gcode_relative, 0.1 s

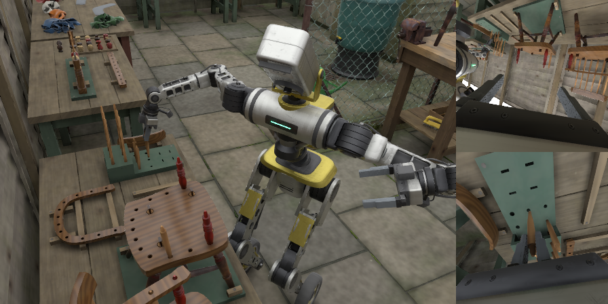R 123 -655 157, 22 -14 -97, 52 86 0, 15. L 254 328 474, 38 -86 -34, 91 41 0, 110. Base. Camera 1049 451 1089, -67 -47 -58, -59 81 3

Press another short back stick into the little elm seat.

T1 G91 G1 X10.9 Y15.0 Z17.9 A0.2 B0.2 C0.0 S0.2
